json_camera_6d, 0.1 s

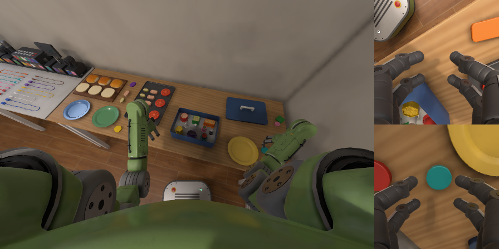R 529 147 790, 0 50 87, -73 -59 34, 49, tips 19 -33 147, 18 33 147, -18 33 147, -18 -33 147. L -217 58 769, 0 50 87, -69 -63 36, 34, tips 19 25 147, 18 -25 146, -18 -25 147, -18 25 146. Base. Head 0 60. Camera 820, 0 -49 -87
{"right": {"position": [0.529, 0.147, 0.790], "rotation": [-0.684, 0.633, -0.362, -0.729, -0.593, 0.342], "gripper": 0.049, "thumb": [0.019, -0.033, 0.147], "index": [0.018, 0.033, 0.147], "middle": [-0.018, 0.033, 0.147], "ring": [-0.018, -0.033, 0.147]}, "left": {"position": [-0.217, 0.058, 0.769], "rotation": [-0.726, 0.597, -0.341, -0.688, -0.630, 0.360], "gripper": 0.034, "thumb": [0.019, 0.025, 0.147], "index": [0.018, -0.025, 0.146], "middle": [-0.018, -0.025, 0.147], "ring": [-0.018, 0.025, 0.146]}, "base": [0.000, 0.000, 0.000], "head": [0.001, 1.052]}

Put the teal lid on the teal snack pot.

{"right": {"position": [0.528, 0.149, 0.793], "rotation": [-0.700, 0.619, -0.356, -0.714, -0.606, 0.350], "gripper": 0.049, "thumb": [0.019, -0.032, 0.147], "index": [0.018, 0.033, 0.147], "middle": [-0.018, 0.033, 0.147], "ring": [-0.018, -0.033, 0.147]}, "left": {"position": [-0.217, 0.058, 0.769], "rotation": [-0.726, 0.597, -0.341, -0.688, -0.630, 0.360], "gripper": 0.034, "thumb": [0.019, 0.024, 0.147], "index": [0.018, -0.025, 0.146], "middle": [-0.018, -0.025, 0.147], "ring": [-0.018, 0.025, 0.146]}, "base": [0.000, 0.000, 0.000], "head": [0.001, 1.052]}
